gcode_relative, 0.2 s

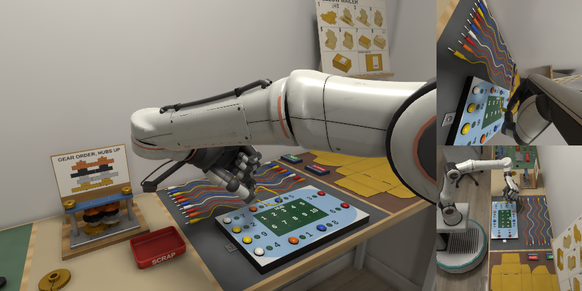R 545 -30 108, -47 -59 -66, 78 -63 1, 0, tips 24 53 155, 26 77 157, 9 62 95, -14 59 84, -31 57 76. Base. Camera 91 312 419, 84 -45 -31, -48 -88 -3

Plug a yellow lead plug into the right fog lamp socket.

G91 G1 X-2.8 Y9.3 Z-12.6 A-2.8 B2.3 C6.5 S0.0
